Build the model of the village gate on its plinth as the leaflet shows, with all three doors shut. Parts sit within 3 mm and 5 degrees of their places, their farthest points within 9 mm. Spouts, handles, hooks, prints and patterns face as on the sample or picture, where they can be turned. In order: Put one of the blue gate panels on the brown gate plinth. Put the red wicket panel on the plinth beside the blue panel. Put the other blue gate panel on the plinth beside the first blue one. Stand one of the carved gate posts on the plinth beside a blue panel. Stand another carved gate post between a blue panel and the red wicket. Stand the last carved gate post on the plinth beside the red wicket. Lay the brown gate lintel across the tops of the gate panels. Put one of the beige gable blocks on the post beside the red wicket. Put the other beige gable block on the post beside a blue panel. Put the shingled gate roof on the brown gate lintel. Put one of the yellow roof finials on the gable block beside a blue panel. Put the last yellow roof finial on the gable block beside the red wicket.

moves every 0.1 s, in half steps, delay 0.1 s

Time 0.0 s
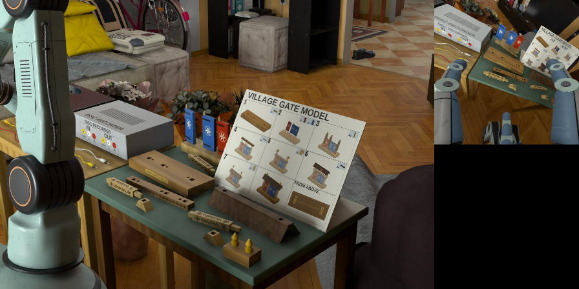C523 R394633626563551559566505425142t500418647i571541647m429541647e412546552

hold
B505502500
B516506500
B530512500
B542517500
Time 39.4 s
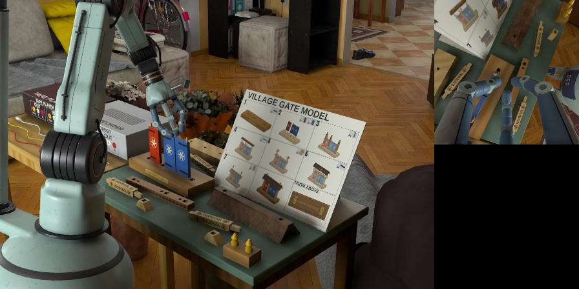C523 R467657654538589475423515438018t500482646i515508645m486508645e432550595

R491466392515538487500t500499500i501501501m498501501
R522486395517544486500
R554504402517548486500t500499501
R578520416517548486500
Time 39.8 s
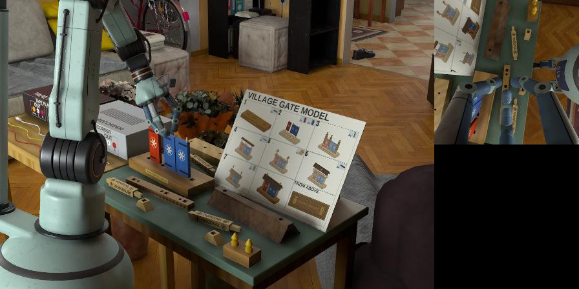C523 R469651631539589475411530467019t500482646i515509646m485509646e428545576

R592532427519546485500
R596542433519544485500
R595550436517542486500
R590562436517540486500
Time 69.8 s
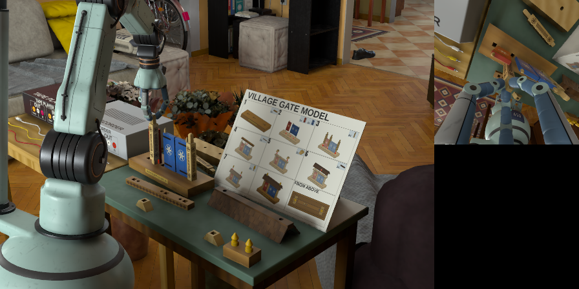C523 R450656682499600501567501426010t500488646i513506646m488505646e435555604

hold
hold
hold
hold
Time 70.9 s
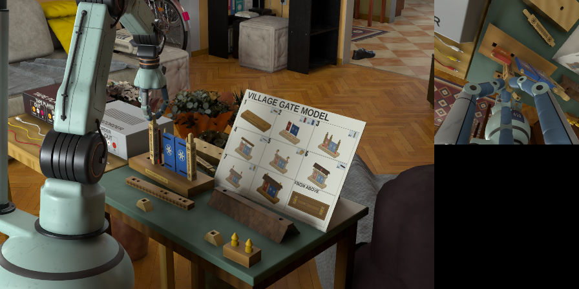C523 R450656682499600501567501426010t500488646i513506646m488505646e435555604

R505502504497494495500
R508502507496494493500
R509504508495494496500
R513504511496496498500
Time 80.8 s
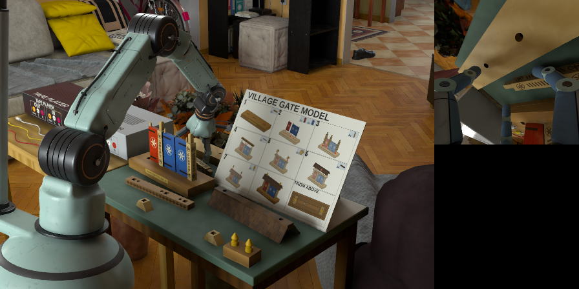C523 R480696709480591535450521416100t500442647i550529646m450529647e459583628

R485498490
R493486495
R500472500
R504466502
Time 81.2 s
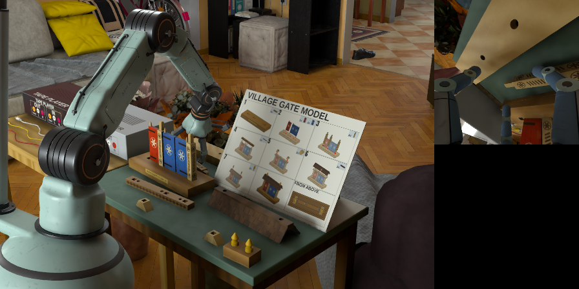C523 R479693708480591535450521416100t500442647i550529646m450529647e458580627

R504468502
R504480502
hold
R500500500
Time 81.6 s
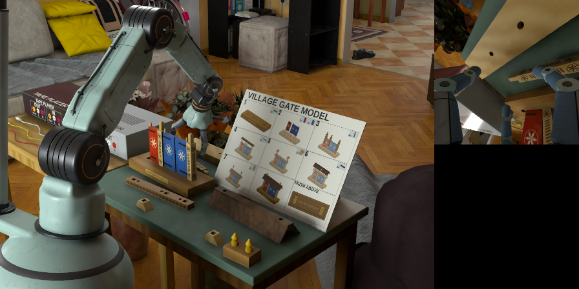C523 R479688708480591535450521416100t500442647i550529646m450529647e457578625

hold
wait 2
R494506501504482491500t500513499i489494500m510495499
R487510505506462483500
R479512508509440476500t500510500i489494500m510495500
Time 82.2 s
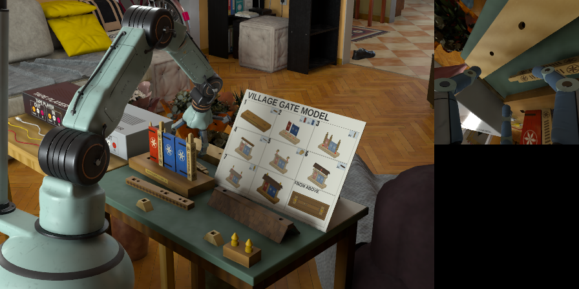C523 R478689708481592535459525412089t500449647i545526646m454526647e456579626

R477514509513422470500t500510500i490494500m511494500
R477516509512416468500t500511500i490494500m510494500
R478516510512416468500t500511500i490494500m510494500
R480512509508430474500t500512500i490494500m510494500
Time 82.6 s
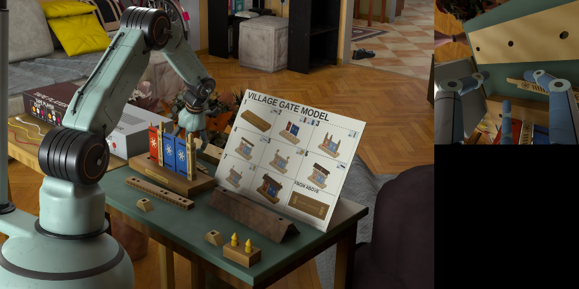C523 R473692710482593531520535408061t500462646i533519647m466520646e454580629

R485510506506452483500t500512500i490494500m510494500
R490506503504476491500t500512500i490494500m510494500
R496502500502492499500t500510500i490494500m510494500
Rt500505500i496497500m504497500
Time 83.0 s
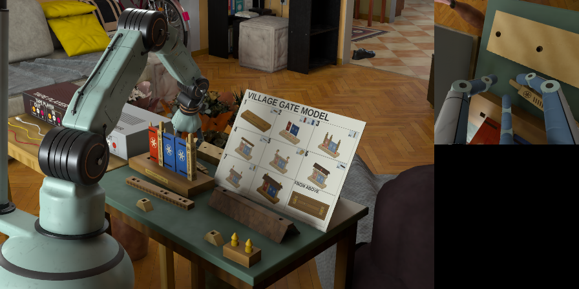C523 R470694711484594530550534420034t500477647i522513647m477513647e453581630

Rt500503500i496497500m505497500
Rt500502499i497498499m503498499
Rt500503499i496498498m504498498
Rt500501499i498499499m502499499
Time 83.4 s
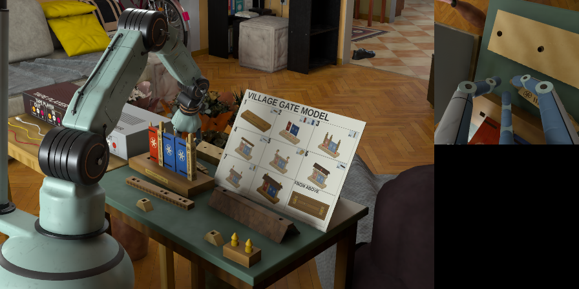C523 R471694711483594530550534420021t500482646i516509646m484509646e453581630

Rt500502499i498499499m502499499
Rt500501500
hold
R500502500
R500516500t500498501i502502501m498501501
R501528502i502501502m499501502
R501534502
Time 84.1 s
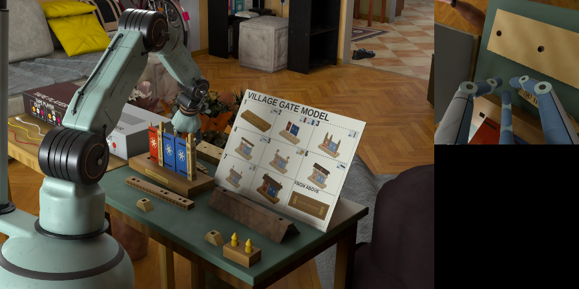C523 R470696711483594530550534420019t500482646i515509645m485509645e454583631

R500532500499500498500
R500520500
R500506500
hold
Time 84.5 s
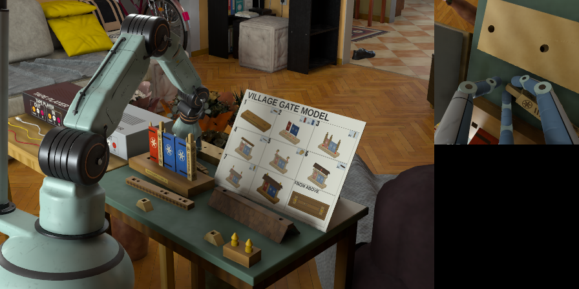C523 R471701711484594529550534420021t500481646i516509647m484509647e454585633

Ri500501500
Rt500505500i495498500m505498500
hold
Rt500505500i495498500m505497500
Rt500501500i498499499m502499499
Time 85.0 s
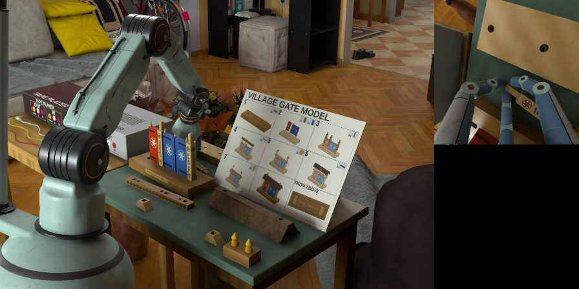C523 R471702711484594529550534420013t500486647i513507647m487507647e454585633

Rt500501499i496498498m503498498
hold
hold
hold
hold
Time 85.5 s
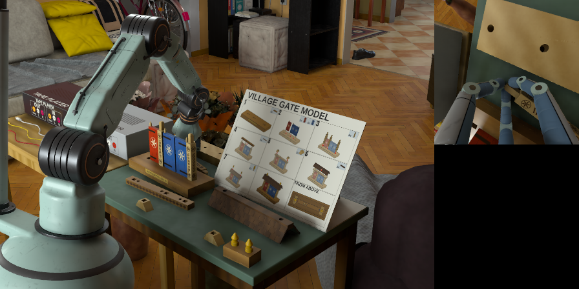C523 R471702711484594529550534420010t500487646i512506647m488505646e454585633

hold
hold
hold
hold
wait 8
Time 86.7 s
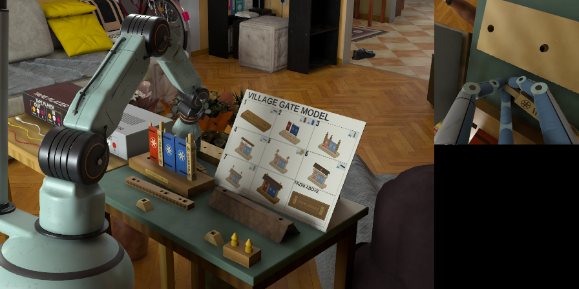C523 R471702711484594529550534420010t500487646i512506647m488505646e454585633

hold
hold
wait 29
R500486500496500498500
R501468502493500495500
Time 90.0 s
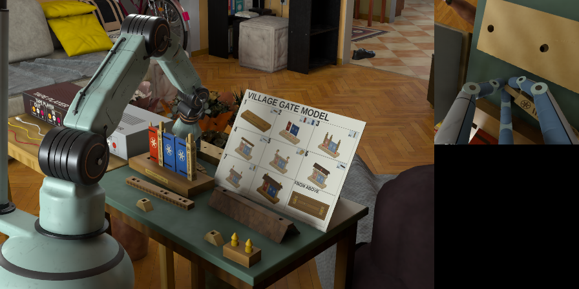C523 R471701711484595528550532420010t500487646i512506647m488505646e454585632

R500446500486500492500
R502430496481500488500
R508422486478500485500
R515418478474502483500
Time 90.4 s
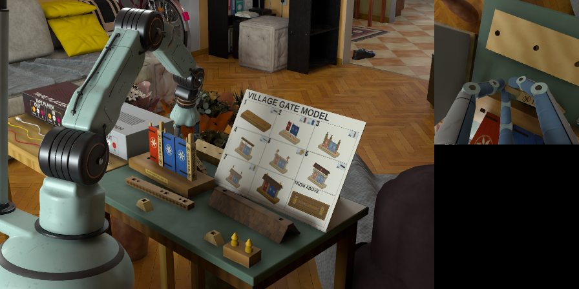C523 R472687710492598516552518417010t500487646i512506646m488505646e450579630

R519422468472502484500
R524430461469500483500
R530440453468500481500
R534450446468500481500
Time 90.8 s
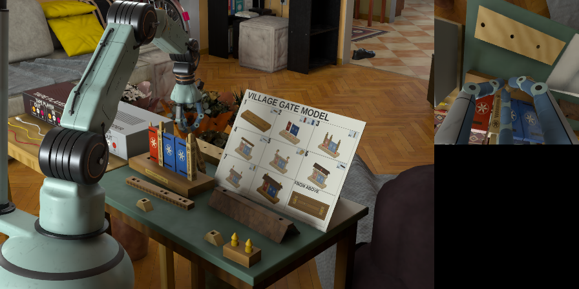C523 R477671701505600495552493415010t500487646i512506646m488505646e447575628

R533464444472500484500
R532476447473500485500
R526486457479500487500
R515494470486500492500
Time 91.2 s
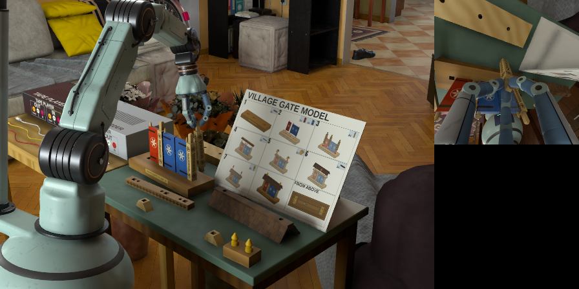C523 R484665689516596477550472418010t500487646i512506646m488505646e446574627

R507496484491500496500
hold
hold
hold
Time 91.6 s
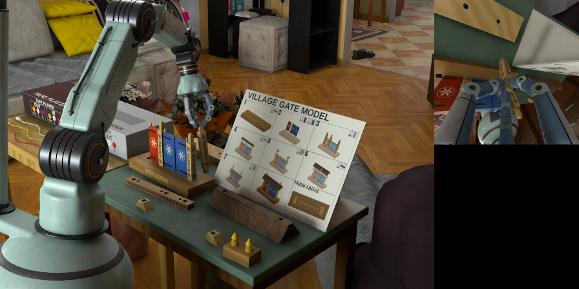C523 R485665687518595473549468419010t500487646i512506646m488505646e446574627

hold
hold
hold
hold
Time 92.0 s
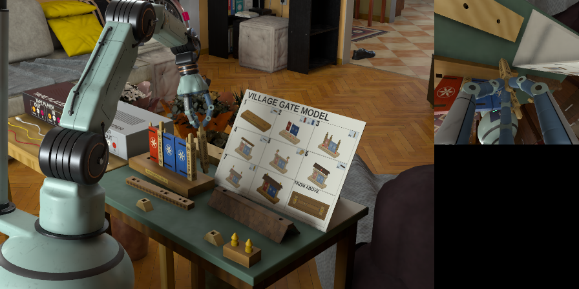C523 R485665687518595473549468419010t500487646i512506646m488505646e446574627

hold
hold
hold
hold
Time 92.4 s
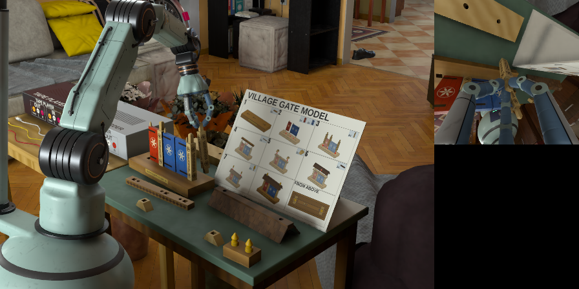C523 R485665687518595473549468419010t500487646i512506646m488505646e446574627

hold
hold
hold
hold
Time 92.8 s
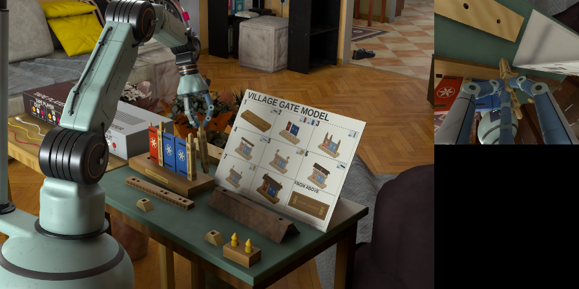C523 R485665687518595473549468419010t500487646i512506646m488505646e446574627

hold
hold
hold
hold
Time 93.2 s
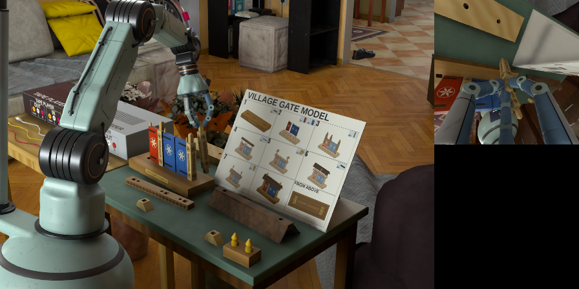C523 R485665687518595473549468419010t500487646i512506646m488505646e446574627

hold
hold
hold
hold
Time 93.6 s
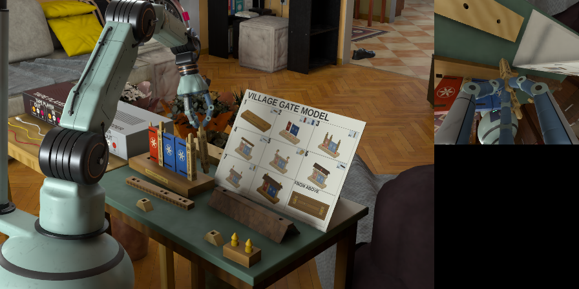C523 R485665687518595473549468419010t500487646i512506646m488505646e446574627

hold
hold
hold
hold
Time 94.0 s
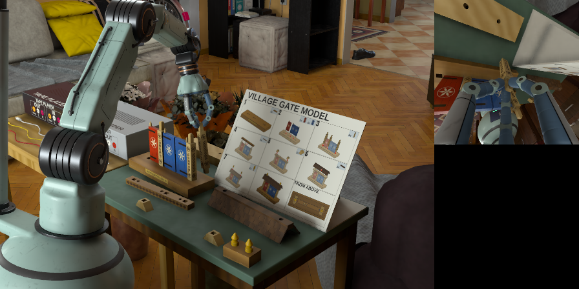C523 R485665687518595473549468419010t500487646i512506646m488505646e446574627

hold
hold
hold
hold
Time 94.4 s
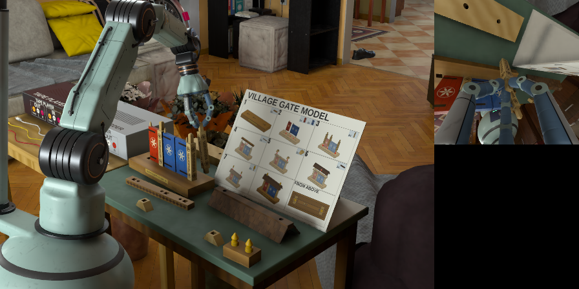C523 R485665687518595473549468419010t500487646i512506646m488505646e446574627

hold
hold
hold
hold
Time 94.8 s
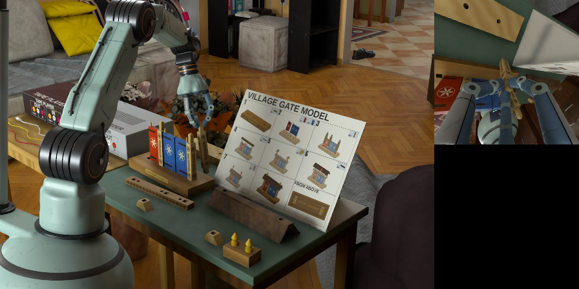C523 R485665687518595473549468419010t500487646i512506646m488505646e446574627

hold
hold
R499486498
R495468496
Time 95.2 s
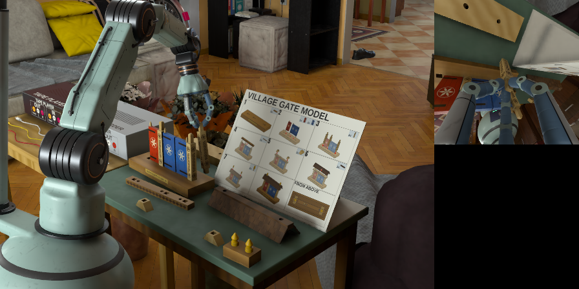C523 R485662687518595473549468419010t500487646i512506646m488505646e446574626

R489446488503498501500
R482428480
R475404473502498503500
R468390468503496505500
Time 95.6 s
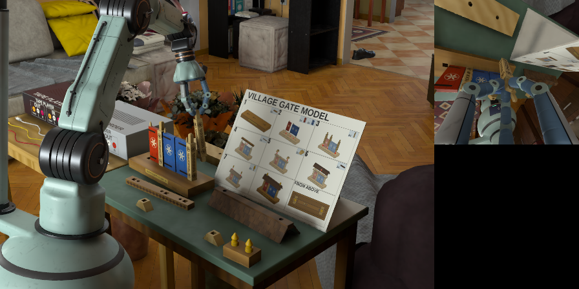C523 R482648683517595476551470419010t500487646i512506646m488505646e443566619

R464382465506494506500
R460378463506494506500
R451384466506494506500
R439396470506492506500
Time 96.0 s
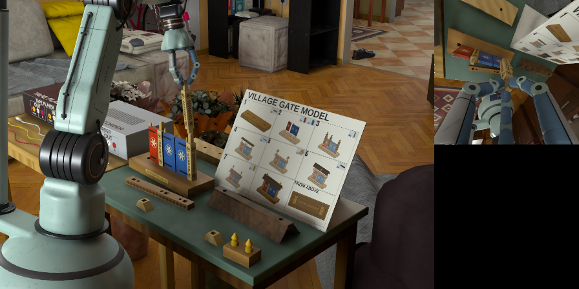C523 R472622676515597481556476420010t500487646i512506646m488505646e437555604

R426416480506492506500
R418444490506494506500
R411476503506494506500
R412506511506494506500
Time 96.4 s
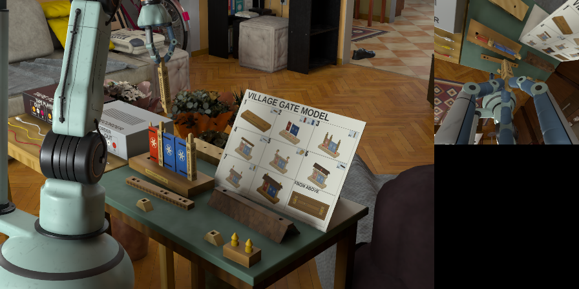C523 R452609674512599488562483423010t500487646i512506646m488505646e432550596

R421538523506494506500
R435566531506494506500
R453592539506494506500
R466612545508494507500
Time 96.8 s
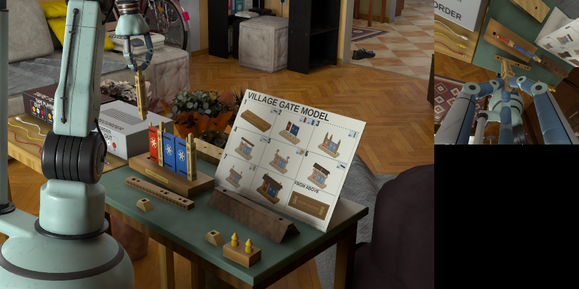C523 R440622680509599492565488425010t500487646i512506646m488505646e429551598

R480620549508494507500
R490616547507494505500
R496604541506496503500
R500584537
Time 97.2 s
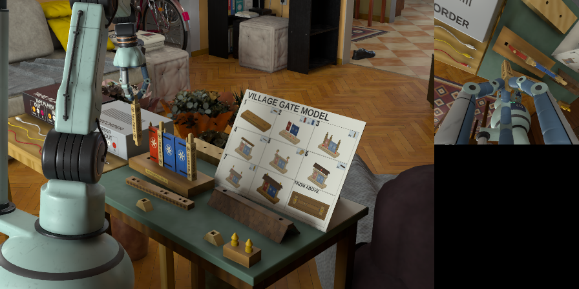C523 R436647690506600497568494427010t500487646i512506646m488505646e430556609

R507558528503498501500
R512536521
R509518511
hold
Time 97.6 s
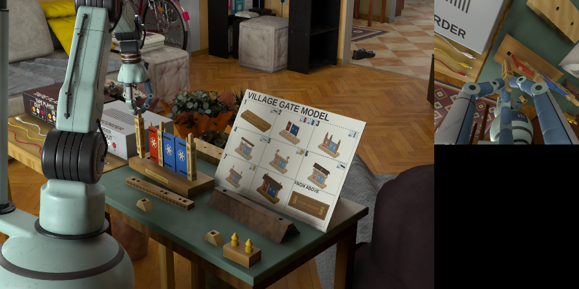C523 R438656695505600497569494428010t500487646i512506646m488505646e431560615

hold
hold
hold
hold
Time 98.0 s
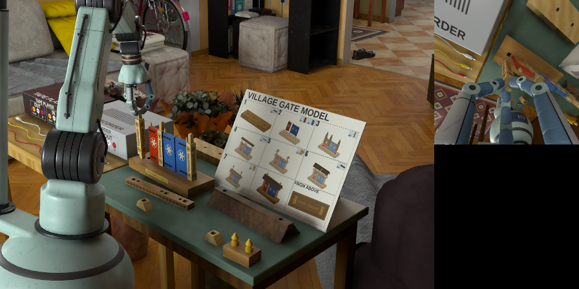C523 R438656695505600498569495428010t500487646i512506646m488505646e431560615

hold
hold
hold
hold
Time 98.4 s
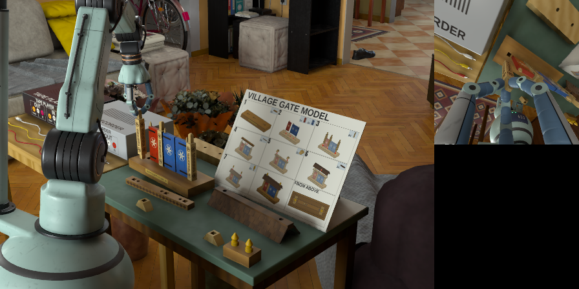C523 R438656695505600498569495428010t500487646i512506646m488505646e431560615

hold
hold
hold
hold
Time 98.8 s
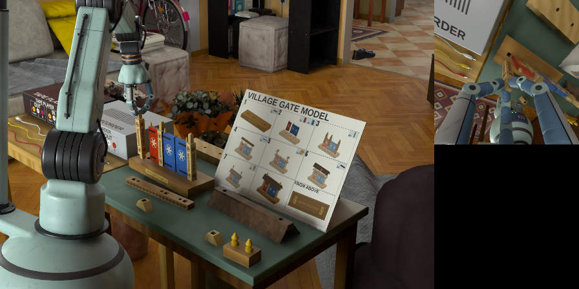C523 R438656695505600498569495428010t500487646i512506646m488505646e431560615

hold
hold
hold
hold
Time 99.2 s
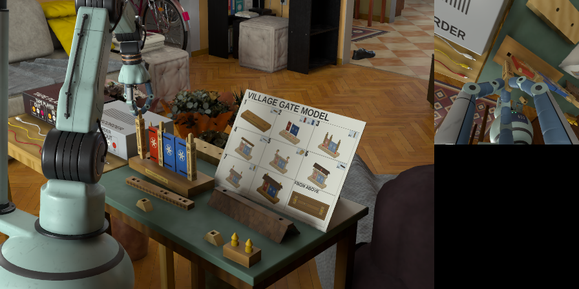C523 R438656695505600498569495428010t500487646i512506646m488505646e431560615

hold
hold
hold
hold
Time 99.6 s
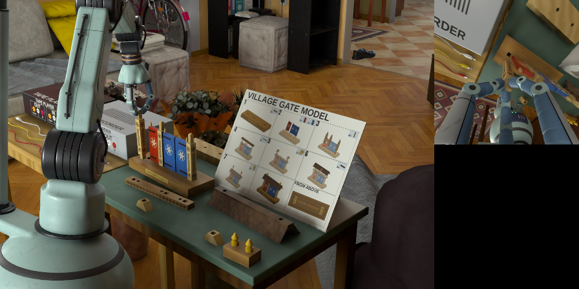C523 R438656695505600498569495428010t500487646i512506646m488505646e431560615

hold
hold
hold
hold
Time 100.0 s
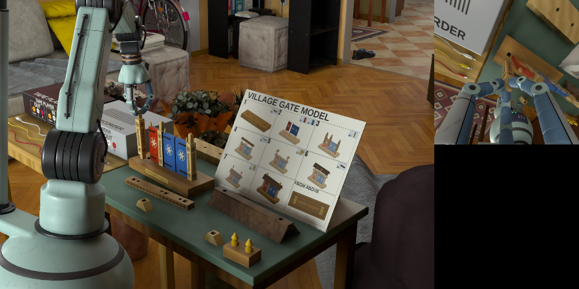C523 R438656695505600498569495428010t500487646i512506646m488505646e431560615

R501500509501498502500
R501500518504498502500
R510500522
R521500520
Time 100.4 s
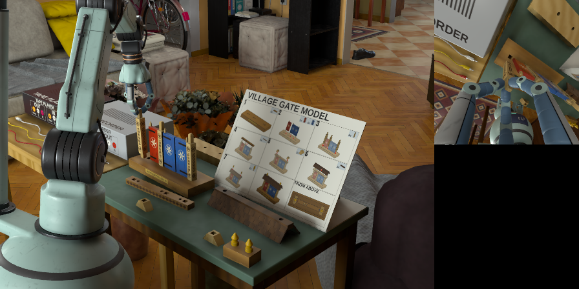C523 R439656698504600499570497428010t500487646i512506646m488505646e431562617

R524502514
R522502506
R513502502
R504500500
